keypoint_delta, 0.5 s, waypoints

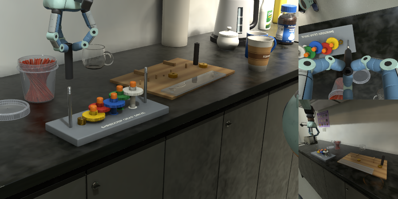R -168 247 972, 0 100 -1, -99 0 -11, 12, tips 0 -15 132, 12 7 132, -13 6 132. Base. Camera 447, 1 34 94, 100 -3 0

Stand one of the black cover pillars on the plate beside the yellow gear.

R500518500487501499512501502t500506497i493495495m507495495 B500500500
